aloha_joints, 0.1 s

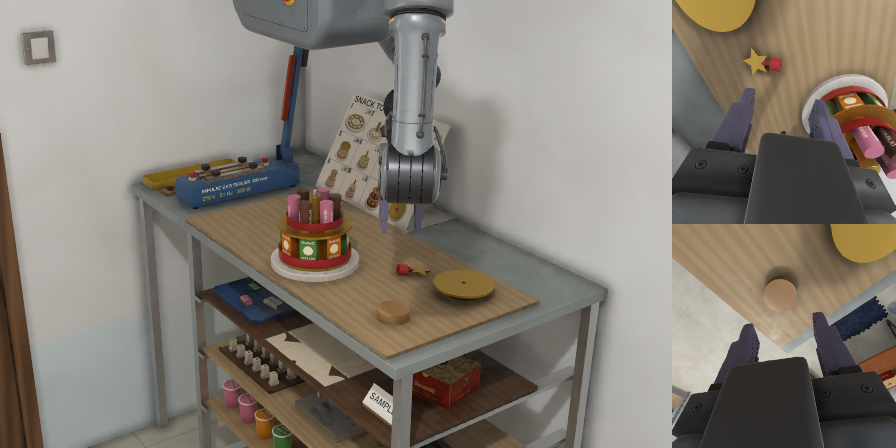R joints -17 19 -48 115 -12 -90 3, 181 -47 210, -1 0 -100, 86 -51 -1, 60. L joints 66 19 -118 106 -61 -31 59, 278 78 213, 0 0 -100, -91 43 0, 60. Torso joints 786. Base. Camera -929 -1414 935, 53 76 -38, 82 -57 1
[1.158, 0.335, -2.055, 1.843, -1.061, -0.536, 1.026, 0.64, -0.297, 0.330, -0.829, 2.014, -0.201, -1.576, 0.044, 0.64, 0.786, 0.000, 0.000, 0.000]

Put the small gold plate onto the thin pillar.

[1.060, 0.252, -2.001, 1.587, -1.005, -0.507, 1.111, 0.64, -0.301, 0.251, -0.640, 1.901, -0.310, -1.513, -0.201, 0.64, 0.786, 0.000, 0.000, 0.000]
